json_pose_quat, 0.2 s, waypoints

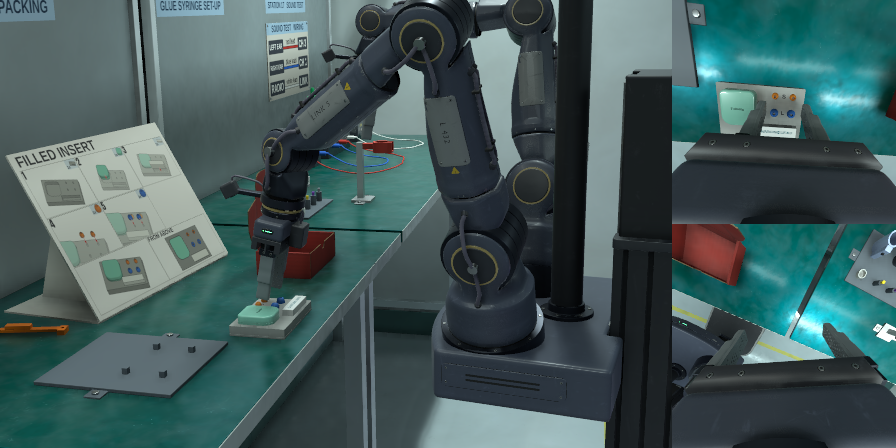R 449 -268 1077, 14 10 -98, 60 -80 0, 110. L 395 255 898, 20 2 -98, 14 -99 1, 50. Base. Camera -254 1451 1321, 39 -89 -23, -92 -40 -3
{"right": {"position": [0.449, -0.268, 1.077], "rotation": [0.027, -0.945, -0.316, -0.083], "gripper": 0.110}, "left": {"position": [0.395, 0.255, 0.898], "rotation": [0.004, -0.992, -0.072, -0.099], "gripper": 0.050}, "base": [0.000, 0.000, 0.000]}

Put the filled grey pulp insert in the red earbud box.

{"left": {"position": [0.395, 0.255, 0.896]}}
